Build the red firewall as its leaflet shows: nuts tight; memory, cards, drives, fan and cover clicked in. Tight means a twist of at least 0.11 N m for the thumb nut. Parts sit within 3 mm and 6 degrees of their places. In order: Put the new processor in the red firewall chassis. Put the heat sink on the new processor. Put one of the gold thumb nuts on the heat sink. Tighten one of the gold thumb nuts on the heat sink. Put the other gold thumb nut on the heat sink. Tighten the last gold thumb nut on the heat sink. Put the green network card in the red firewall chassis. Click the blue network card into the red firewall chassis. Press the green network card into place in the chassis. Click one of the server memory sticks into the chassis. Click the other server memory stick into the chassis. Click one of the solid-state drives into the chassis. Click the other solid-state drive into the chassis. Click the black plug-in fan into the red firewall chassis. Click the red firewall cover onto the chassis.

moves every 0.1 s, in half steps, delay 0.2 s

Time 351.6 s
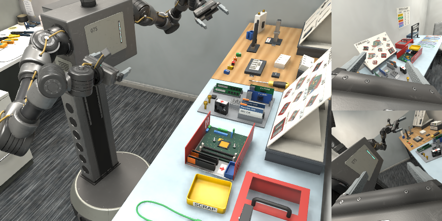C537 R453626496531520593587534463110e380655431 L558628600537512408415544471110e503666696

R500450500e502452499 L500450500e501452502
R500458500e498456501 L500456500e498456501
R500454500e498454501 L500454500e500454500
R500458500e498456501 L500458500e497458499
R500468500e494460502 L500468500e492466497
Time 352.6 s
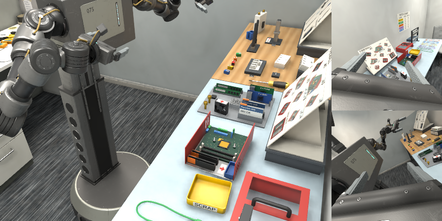C537 R453608496531520593586534463110e379636431 L558611601537512408415544471110e503647696

hold
B502500494
B508500480
R499500498 L500500496 B515499461
B521499446
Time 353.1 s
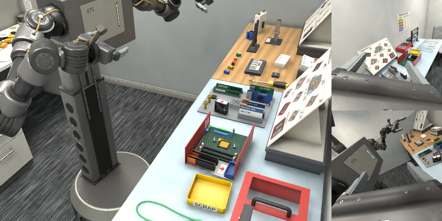C537 R452608495532520592586534462110e379636431 L558611599537512408415544472110e503647696

R502502490 L503500488 B524499438
R499500494 B525499439
B522499445
B516499459
B508500479
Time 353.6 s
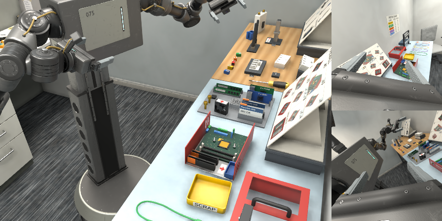C537 R443608480550520584577534446110e359636432 L567611560517513402411544490110e531647669

R499498506 L499498508
R500498507 L500498510
hold
hold
hold
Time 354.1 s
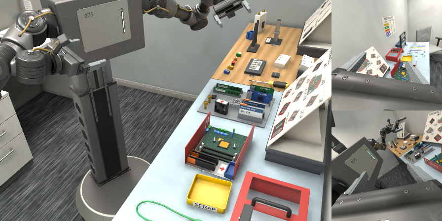C537 R439608477555520581574534442110e351636434 L568611551512512401410544494110e540647657

hold
L498500501
hold
hold
hold
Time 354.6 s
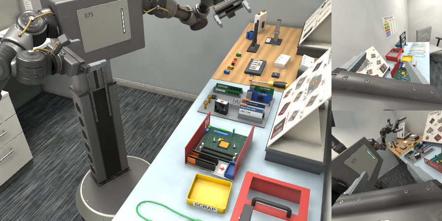C537 R439608477555520581574534442110e352636434 L568611551512512402410544494110e540647657

hold
R493524473495506514500 L525530490512500499460
R485548449488512528500 L548562480526502496460
R479568426480524544500e445416493 L566592475541504492460
R476578416475532555500e442396495 L570604474550504491460
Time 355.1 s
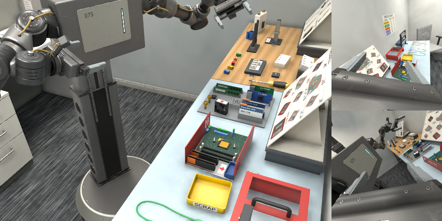C537 R439610474555524580571537440110e351635433 L570614550512517402410544496105e541646657

R474578413473540559500e449392498 L568612475560506491461
R473576416472546557500e464404499 L565616480567508491500
R474572420472552553500e471422504 L560620484572512490500
R474570420469556549500e479430505 L557624491575514490500
R475568422470560544500e485442506 L551624495576516492500e572296381
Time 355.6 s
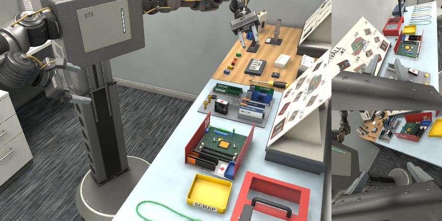C537 R433628455556562554530546416110e339613432 L586639544509557419414546523044e555623655

R476568419468564538500e492450503 L546624499575516495500e565322337
R475570417468566531500e495462504 L538626497572518497500e555374307
R475572417466566525500e503468500 L532626499567518501500e543428296
R475576417467566519500e506474498 L523626501561518503500
R475576422466562515500e515482494 L518622504554516503500e516504311
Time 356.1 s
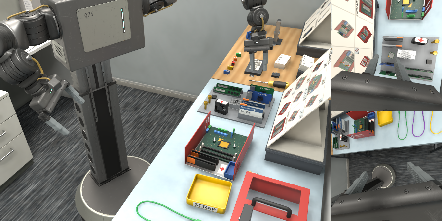C537 R427645436548588507471524407110e336600434 L598669543504593465422525557044e571581625

R479572436471550508500e517490493 L511604505540512501500e505520350
R484562457478534504500e517500493 L505578504526508501500e497518386
R490538480488518501500 L501542504513504501500e495510439
Le496502471
hold
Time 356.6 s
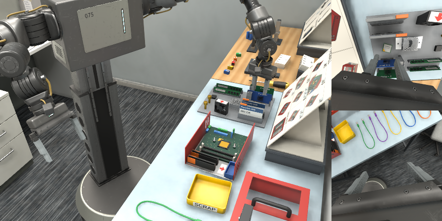C537 R422662420535589470434501425110e338596432 L601694543500600499429500570044e575581585

hold
hold
hold
L499518496e493494470
L498534494e477482418
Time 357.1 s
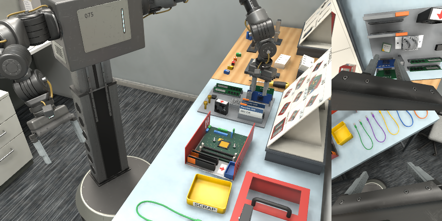C537 R422662420535588469433500426110e339597432 L601695544500600500429500570044e574581581

L498530497e471478405
Le477482438
hold
hold
hold
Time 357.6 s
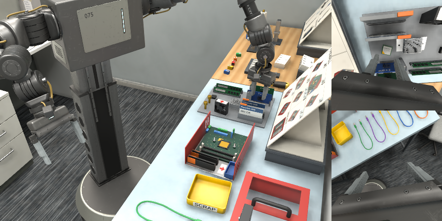C537 R422663420535588469433500426110e339597432 L601700543500600500429500570044e570578567

hold
hold
hold
L497500500
L497488502496500498497
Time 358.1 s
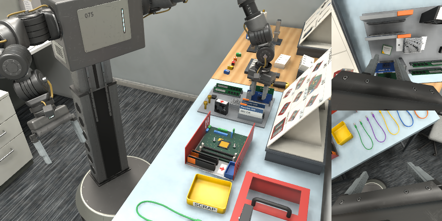C537 R422663420535588469433500426110e339597432 L601700543500600500429500570044e570578567

L498462504490500493500e506468553
L491436509481500487500e510448602
L481418518472500478497e510446653
L468416531466500473500e501452675
L457422539461500469497
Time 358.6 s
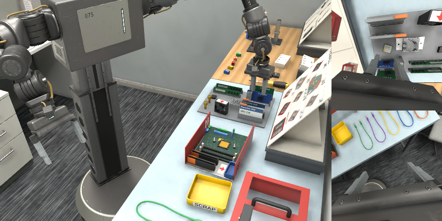C537 R422663420535588469433500426110e339597432 L600692544506599492429510570038e571572576

L448430545459500470500
L444440548459500470497
L444450548465500476500e461522664
R500500500 L450462544474500482497e460522625
L463474531485500489500e467512581
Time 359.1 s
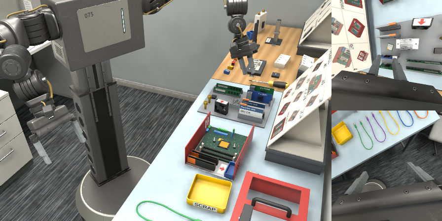C537 R422663420535588469433500426110e339597432 L589674554529587461437549560032e567566620

L481488514494500495497e483510542
hold
L502500499500500500497
L501502502
L500500503500498500497
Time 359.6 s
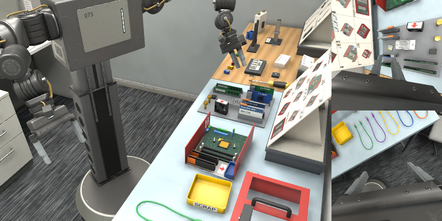C537 R422663420535588469433500426110e339597432 L582669559535581453441558555023e561570639

L500500503
L500500500500500500497
hold
L502500499500500500497
hold
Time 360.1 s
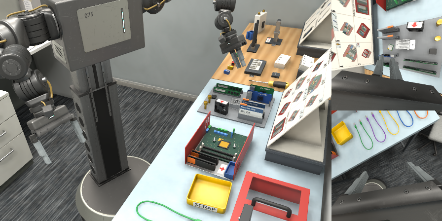C537 R422663420535588469433500426110e339597432 L582670559535581453440559555017e561570639

L500500503500500500497
hold
L500498500500500500497
hold
L500500500500500500497
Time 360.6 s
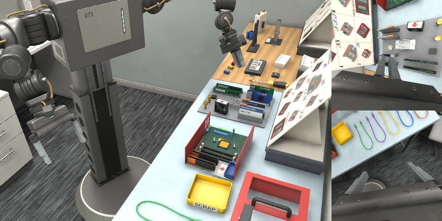C537 R422663420535588469433500426110e339597432 L582670559535581453440559555006e561570639

hold
hold
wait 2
L502500503
L507502507501498502500e497504507
L512502513503496500500e497508512
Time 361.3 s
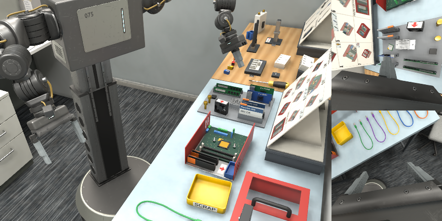C537 R422663420535588469433500426110e339597432 L582670559535581453440559555000e561570639

L514504519501494502500e494514519
L516506523501492502500e493518525
L518508524501490502500e493524527
L519510526501490502500e492530530
L517514527502490503500e492534530
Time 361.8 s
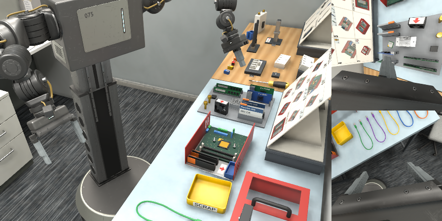C537 R422663420535588469433500426110e339597432 L585670563536581455438557553000e560572642

L516518525502490506500e492540533
L514522522500492507500e492544530
L511526519501492509500e496550525
L507530513501492509500e500554520
L505532506503494510500e504558512
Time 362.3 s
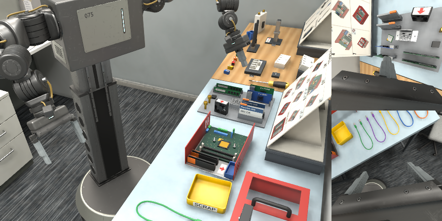C537 R422663420535588469433500426110e339597432 L589674569537583458432555549000e558581650

L502532499503496510500e506560505
L499532491504498512500e509558499
L495530484502500513500e515556489
L494526477505502514500e518552480
L493522470507504513500e520552473
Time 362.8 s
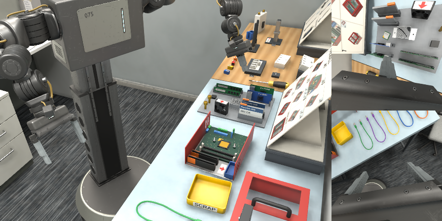C537 R422663420535588469433500426110e339597432 L590681570531587461425548546000e559594652

L493518466505506511500e523546466
L496512464507508510500
L496506464509510509500
L499500464509510506500e526530454
L500492466510510503500e528502450
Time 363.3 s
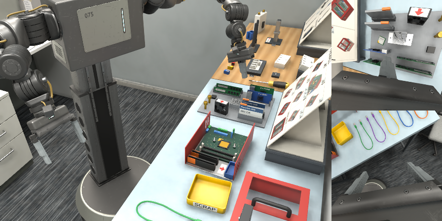C537 R422662420535588469433500426110e339597432 L589686563521591464423538551000e564606646

L504484468511510502500e528486447
L508480470511510502500e526486447
L509478471510508500500e522488452
L509478479509506499500e518486457
L512474482510506497500e516482461
